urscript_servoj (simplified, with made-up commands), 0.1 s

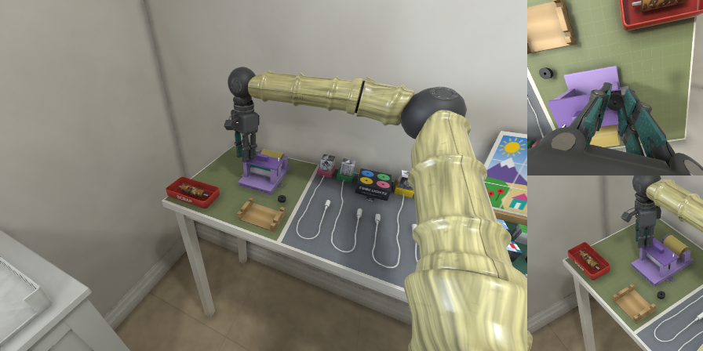R joints 115 47 73 92 107 91 -61, 796 -282 116, 0 0 -100, 97 23 0, 23. Torso joints 449. Base. Head -25 34. Camera 131 -38 497, 75 -35 -56, -42 -91 0
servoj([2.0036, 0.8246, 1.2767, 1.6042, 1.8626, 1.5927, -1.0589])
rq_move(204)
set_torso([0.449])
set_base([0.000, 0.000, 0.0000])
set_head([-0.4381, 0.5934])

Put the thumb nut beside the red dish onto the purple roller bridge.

servoj([2.0306, 0.8204, 1.2382, 1.6065, 1.8809, 1.5727, -0.6190])
rq_move(254)
set_head([-0.4365, 0.5943])
